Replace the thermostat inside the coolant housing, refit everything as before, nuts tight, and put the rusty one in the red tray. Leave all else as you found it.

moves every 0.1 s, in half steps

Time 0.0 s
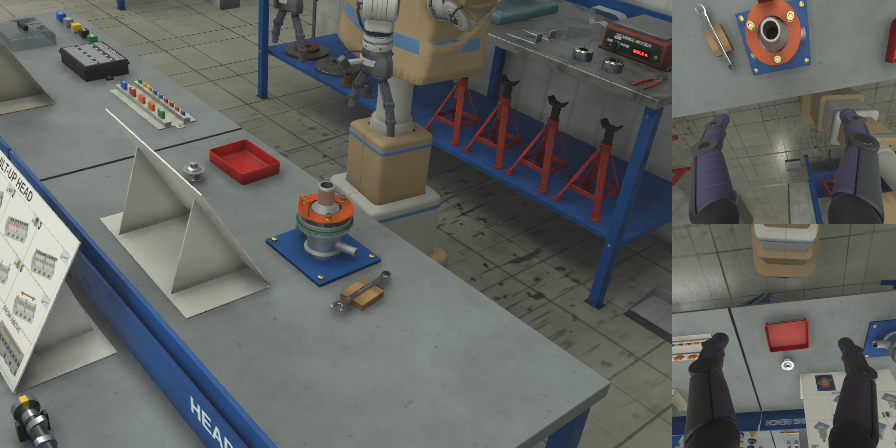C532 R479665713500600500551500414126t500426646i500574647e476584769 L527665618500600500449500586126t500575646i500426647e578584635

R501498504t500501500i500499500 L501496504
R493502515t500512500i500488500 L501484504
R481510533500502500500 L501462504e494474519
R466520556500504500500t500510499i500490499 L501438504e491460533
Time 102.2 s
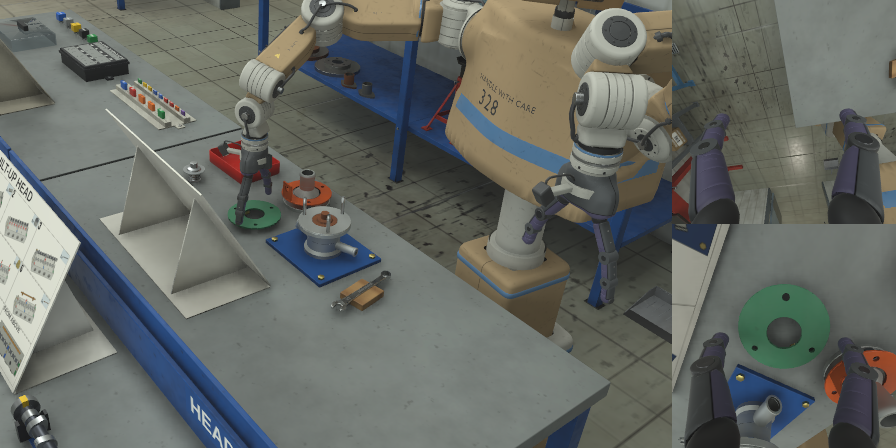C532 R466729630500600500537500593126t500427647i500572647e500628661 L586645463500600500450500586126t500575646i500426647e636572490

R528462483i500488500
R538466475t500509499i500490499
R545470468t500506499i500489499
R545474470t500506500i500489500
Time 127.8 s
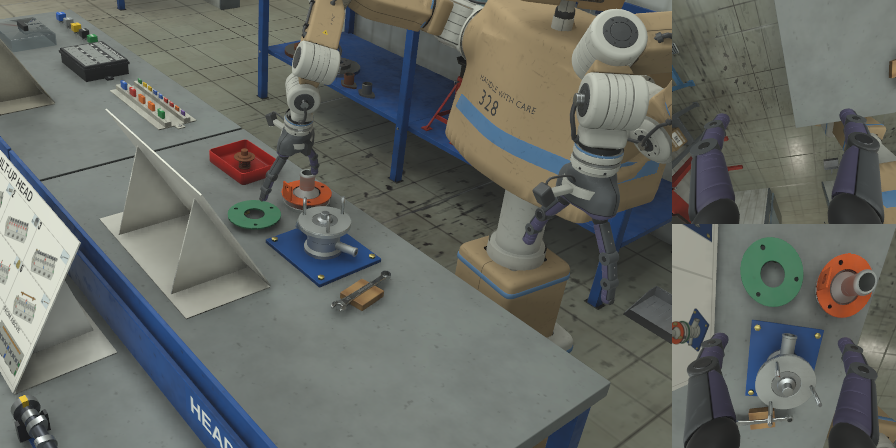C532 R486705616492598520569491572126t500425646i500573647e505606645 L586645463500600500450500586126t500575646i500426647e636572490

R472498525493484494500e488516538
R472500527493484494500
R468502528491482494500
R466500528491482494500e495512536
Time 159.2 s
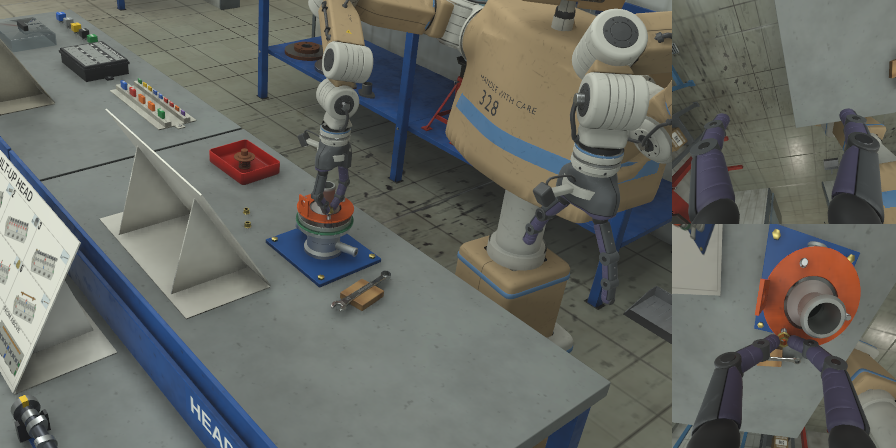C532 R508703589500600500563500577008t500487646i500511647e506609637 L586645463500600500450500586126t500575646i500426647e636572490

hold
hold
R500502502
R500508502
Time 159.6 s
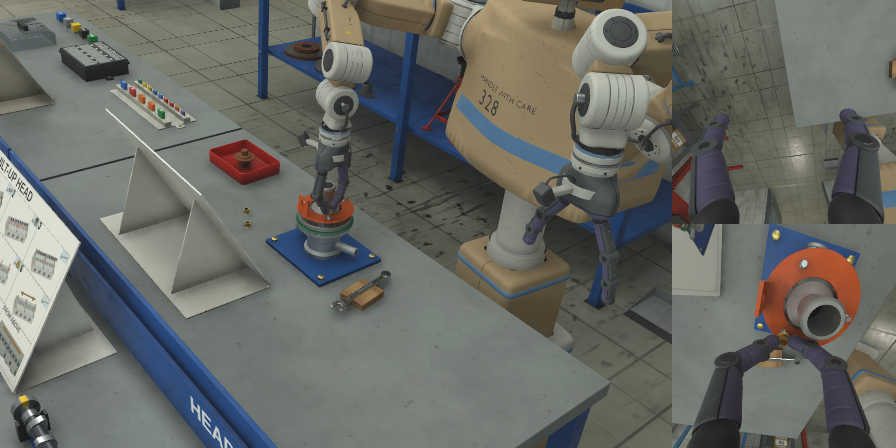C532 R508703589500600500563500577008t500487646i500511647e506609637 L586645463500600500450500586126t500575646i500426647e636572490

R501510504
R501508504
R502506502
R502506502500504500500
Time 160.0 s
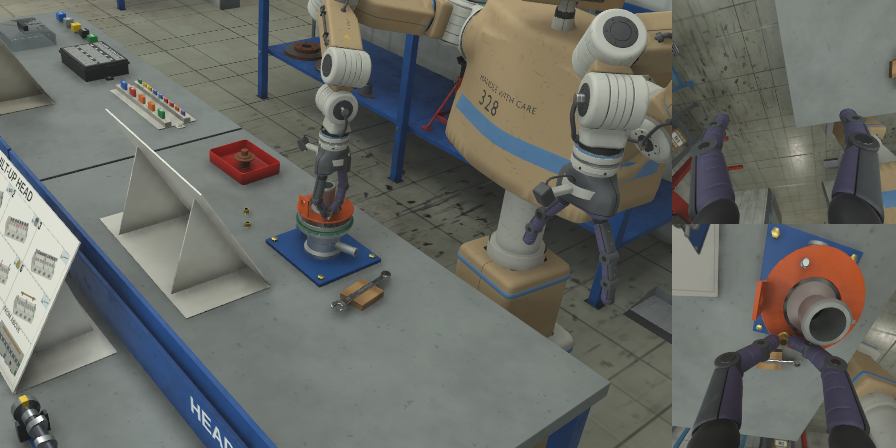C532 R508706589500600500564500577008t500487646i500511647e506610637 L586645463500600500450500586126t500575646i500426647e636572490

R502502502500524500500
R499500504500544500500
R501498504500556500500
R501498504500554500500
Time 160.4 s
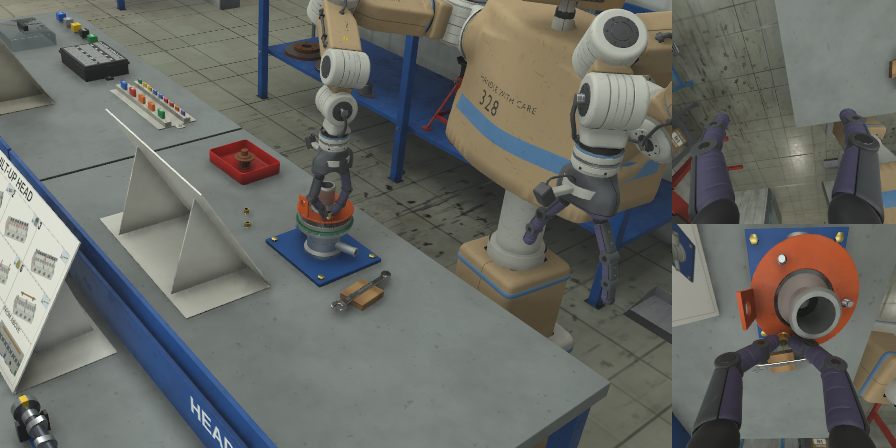C532 R508706589500600500584500553008t500487646i500511647e505612637 L586645463500600500450500586126t500575646i500426647e636572490

R502498502500534500500
hold
hold
hold
R501498504500506500500t500505498i500493497
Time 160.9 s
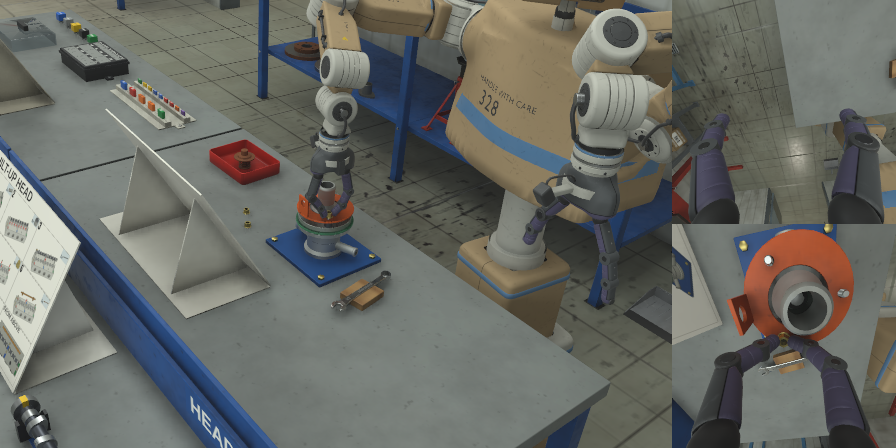C532 R508706589500600500590500545008t500487646i500511647e505613637 L586645463500600500450500586126t500575646i500426647e636572490

R501498504500510500500t500501500i500499500
R501498504500508500500t500498500i500502500
R501494504t500496500i500504500
R502478502t500493500i500507500
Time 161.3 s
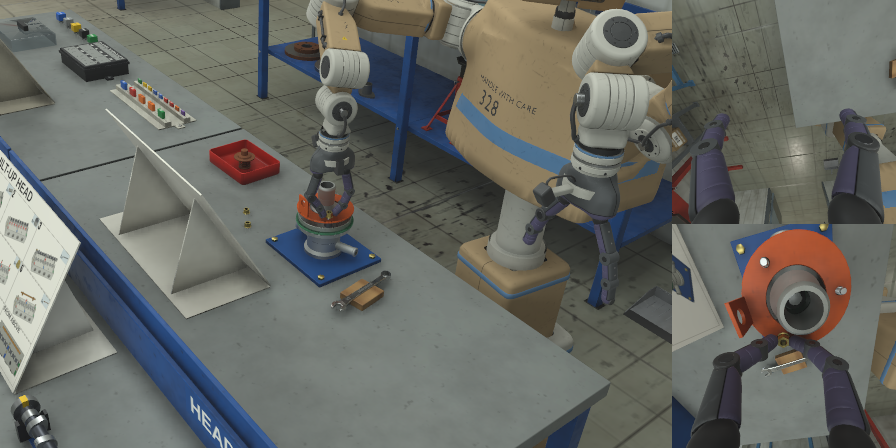C532 R508706589500600500592500540013t500484646i500514647e505613637 L586645463500600500450500586126t500575646i500426647e636572490

R499456504
R492440511500498500500t500498500i500504500e508454512
R480436518500494500500e511442518
R458450534500488500500e506454530
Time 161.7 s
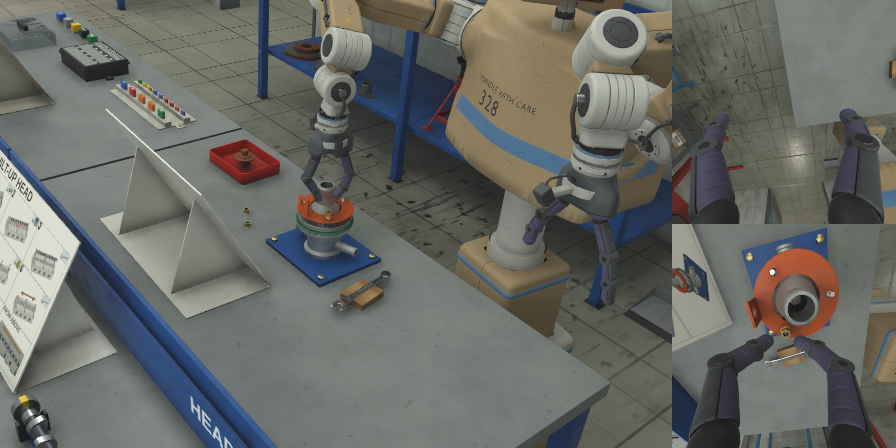C532 R506695590500600500591500542023t500480646i500519647e506604641 L586645463500600500450500586126t500575646i500426647e636572490

R439474549500482500500e498478538
R423490560500478500500
R415496566500476500500
R415498566500476500500
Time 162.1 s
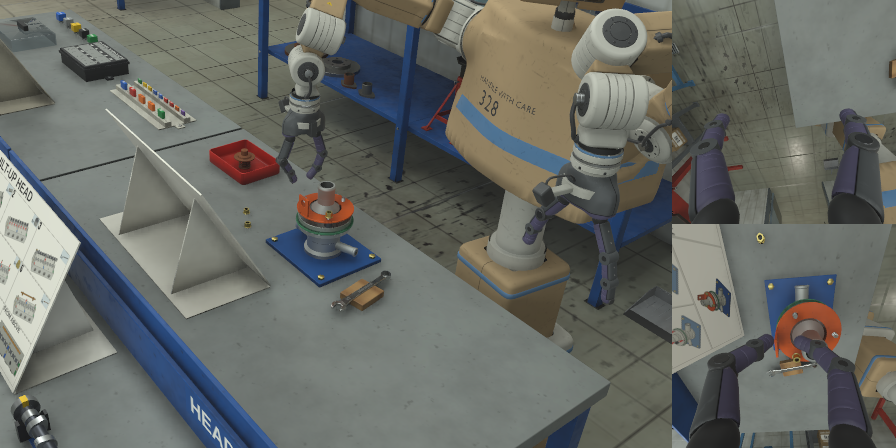C532 R491692602501600500584499555023t500480646i500520647e505602650 L586645463500600500450500586126t500575646i500426647e635572490

R417496565500474502500
R417496565500474502500
R419500565502476502500
R425508560502478502500
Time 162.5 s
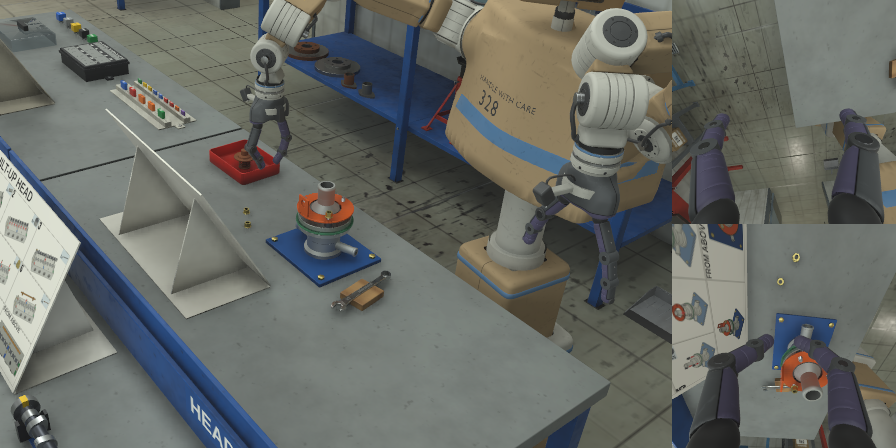C532 R473692615501600500572500569023t500480646i500520647e504602656 L586645463500600500450500586126t500575646i500426647e636572490

R437520550502480502500e489536496
R458544534500488502500e485552495
R480572520500494502500e485562493
R494590509e488570487
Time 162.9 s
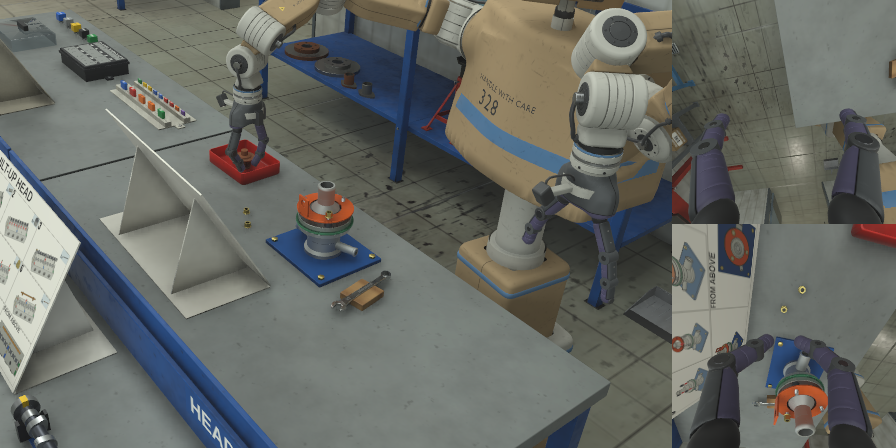C532 R462701622501600500565500576023t500480646i500520647e502611656 L586645463500600500450500586126t500575646i500426647e636572490

R502600502
R504600501
R504590499e496574479
R504572501
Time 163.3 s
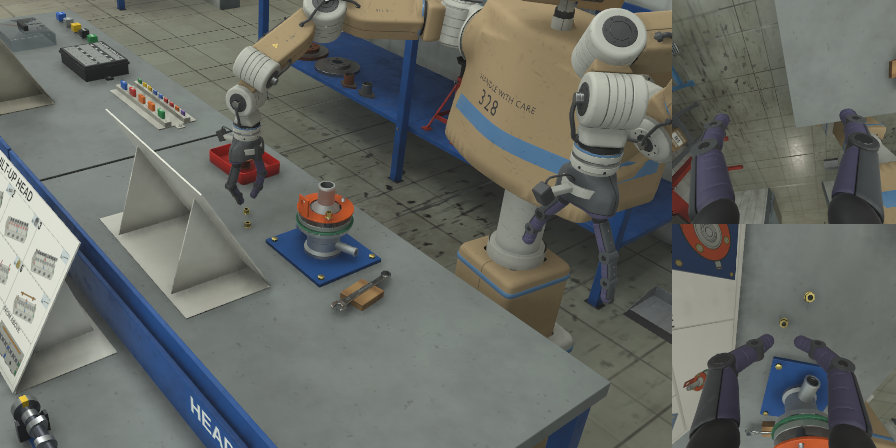C532 R462722623500600500565500576023t500480646i500520647e500626653 L586645463500600500450500586126t500575646i500426647e636572490

R504550503
R502524500
hold
R504498501500500500500
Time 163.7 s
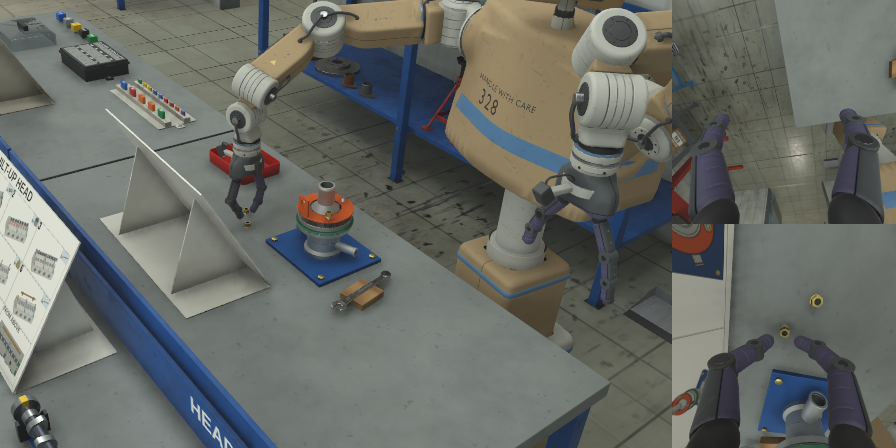C532 R462729623500600500565500576023t500480646i500520647e501632652 L586645463500600500450500586126t500575646i500426647e636572490

hold
hold
R504496503
hold
hold
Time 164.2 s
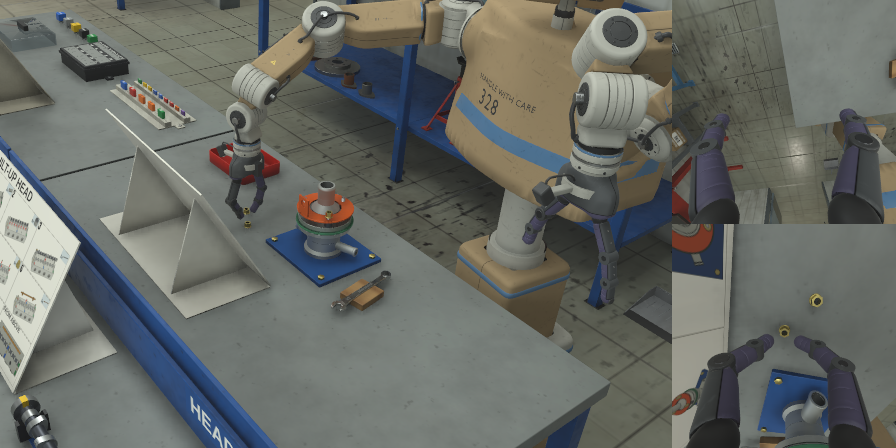C532 R462729623500600500565500576023t500480646i500520647e501632652 L586645463500600500450500586126t500575646i500426647e636572490

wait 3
R504496501
hold
hold
R504498501
hold
R504500503
R504514503
R505528503
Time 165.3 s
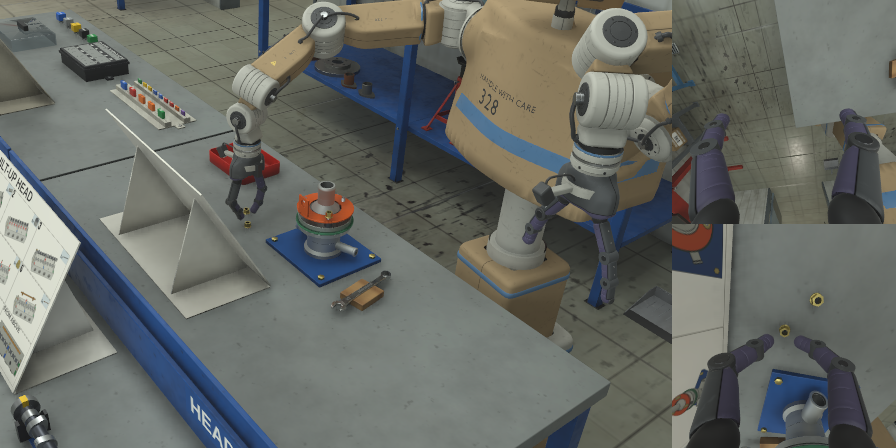C532 R462730623500600500565500576023t500480646i500520647e501632651 L586645463500600500450500586126t500575646i500426647e636572490

R505532503
R504526503
R502514500
hold
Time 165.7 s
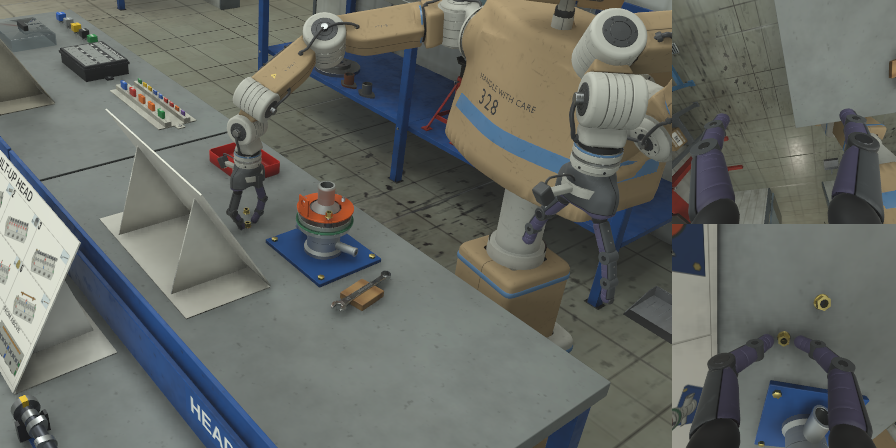C532 R463736622501600500565500576023t500480646i500520647e502637649 L586645463500600500450500586126t500575646i500426647e636572490

R504498503
hold
hold
hold
Rt500506500i500494500
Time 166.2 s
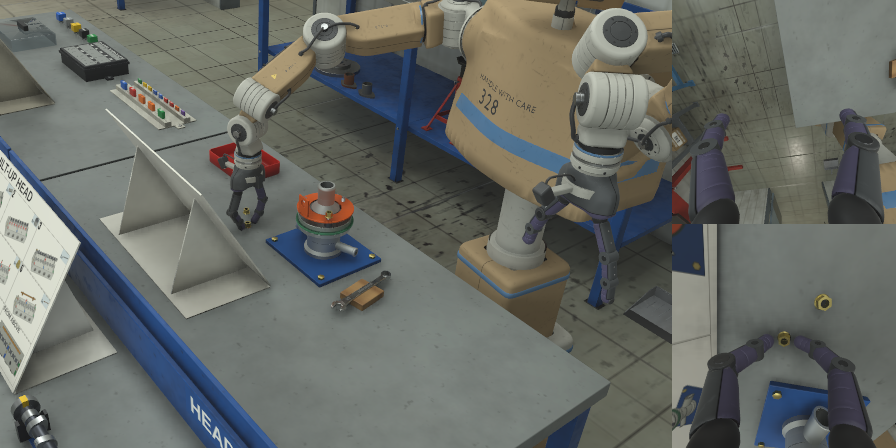C532 R463736622500600500565500576022t500480646i500519647e502637649 L586645463500600500450500586126t500575646i500426647e636572490

hold
Rt500506500i500494500
Rt500506500i500494500
Rt500506500i500494500
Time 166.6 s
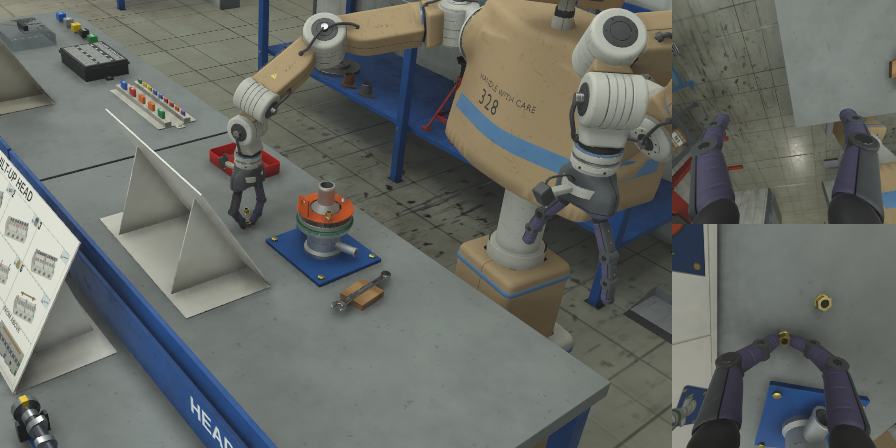C532 R463736622500600500565500576010t500487647i500514648e502637649 L586645463500600500450500586126t500575646i500426647e636572490

Rt500503499i500495498
Rt500506497i500489495
Rt500509495i500484492
R504486503
R504464503t500511495i500484493
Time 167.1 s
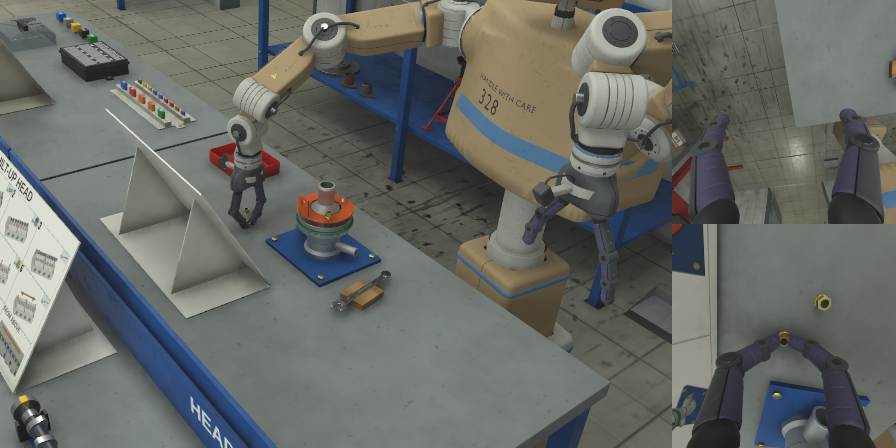C532 R463736623500600500565500576008t500488646i500512646e502636650 L586645463500600500450500586126t500575646i500426647e636572490

R513438495i500485494
R531420486
R551416478
R568418467
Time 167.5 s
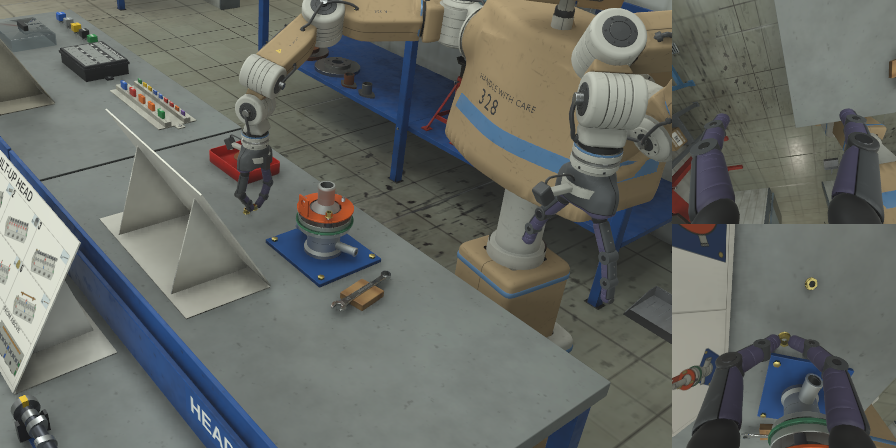C532 R468721620499600500565501576008t500488646i500512647e500626656 L586645463500600500450500586126t500575646i500426647e636572490

R575426462500498498500
R577428461e505452495
R575430460e508446483
R575430462e509448475
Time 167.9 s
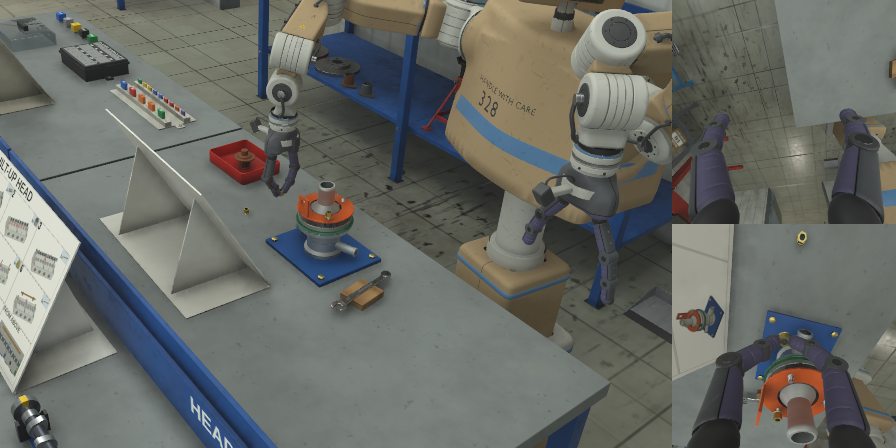C532 R483707611499600500564501577008t500488646i500512647e501615658 L586645463500600500450500586126t500575646i500426647e635572490

R568442465500498498500e511448474
R556466475e509466473
R536494485e504490478
R520518492
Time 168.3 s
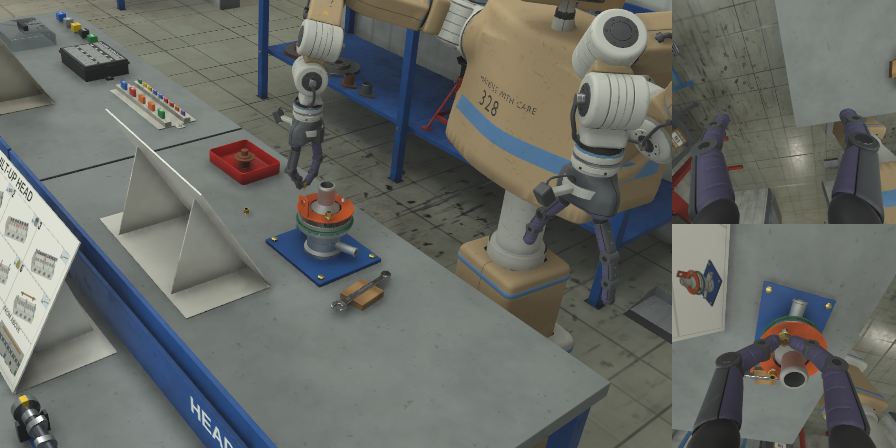C532 R495699605499600500564500577008t500488646i500512647e503608654 L587645463500600500450500586126t500575646i500426647e635572490

R506526499
R502514502
hold
hold
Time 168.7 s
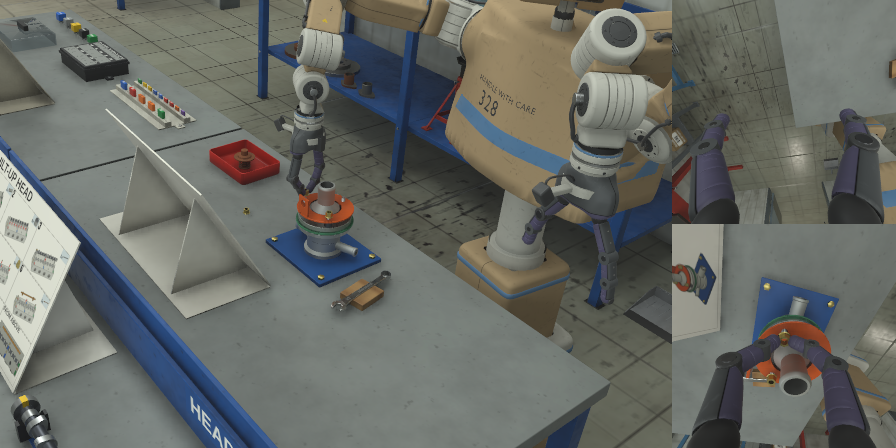C532 R495703605500600500564500577008t500488646i500512647e502610653 L586645463500600500450500586126t500575646i500426647e636572490

hold
hold
R502498502
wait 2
R502502502
R502508502
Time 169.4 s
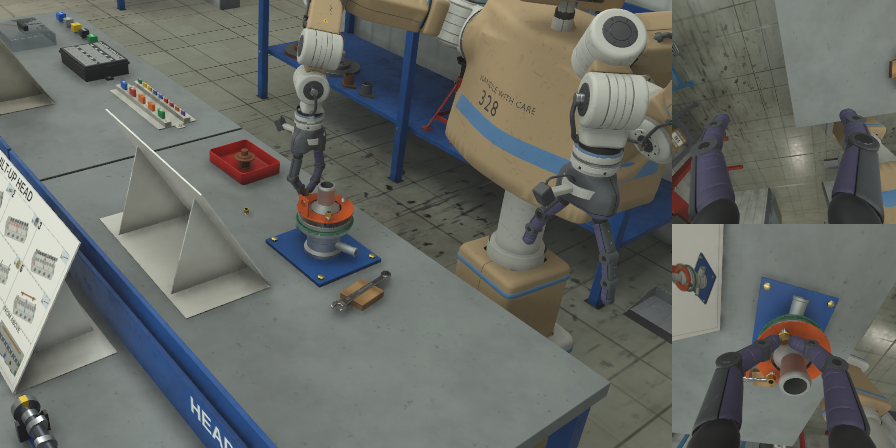C532 R495703605500600500564500577008t500488646i500512647e502610653 L586645463500600500450500586126t500575646i500426647e636572490

R502508502
R502508502
R502508502
R502506502500504500500
